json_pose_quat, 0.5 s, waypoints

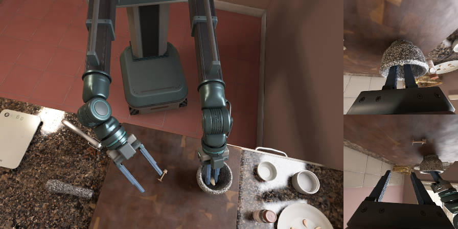R 920 -160 159, 72 45 -53, -53 84 0, 57. L 948 34 80, 51 1 -86, -2 100 0, 13. Camera 1011 -156 796, -39 14 -91, 21 98 6
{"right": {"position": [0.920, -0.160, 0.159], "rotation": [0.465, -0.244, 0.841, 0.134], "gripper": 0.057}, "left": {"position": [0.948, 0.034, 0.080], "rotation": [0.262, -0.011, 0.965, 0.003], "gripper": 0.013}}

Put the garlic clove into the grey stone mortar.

{"right": {"position": [0.920, -0.161, 0.159], "rotation": [0.464, -0.244, 0.841, 0.134]}, "left": {"position": [0.948, 0.033, 0.080], "rotation": [0.263, -0.011, 0.965, 0.003], "gripper": 0.025}}
